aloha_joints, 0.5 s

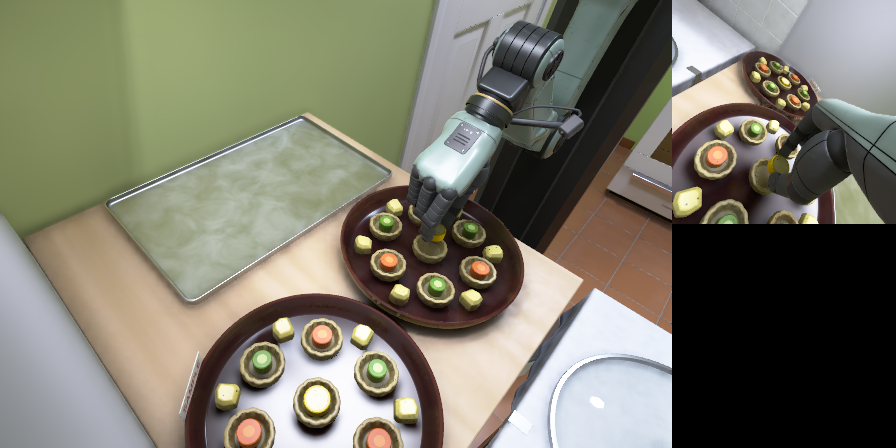R joints 1 1 135 -2 -98 2, 523 6 76, 4 0 -100, 100 -6 4, 13, tips 20 34 148, 21 80 150, 8 53 80, -14 50 71. Torso joints 549. Base. Camera 969 167 511, -54 -44 -71, -68 73 7
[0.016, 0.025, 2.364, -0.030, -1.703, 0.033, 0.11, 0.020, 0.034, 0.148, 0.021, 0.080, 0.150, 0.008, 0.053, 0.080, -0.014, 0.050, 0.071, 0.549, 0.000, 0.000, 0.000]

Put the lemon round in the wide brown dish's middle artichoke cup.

[0.013, -0.017, 2.320, -0.031, -1.626, 0.038, 0.10, 0.020, 0.034, 0.148, 0.021, 0.080, 0.149, 0.008, 0.053, 0.081, -0.014, 0.050, 0.071, 0.549, 0.000, 0.000, 0.000]
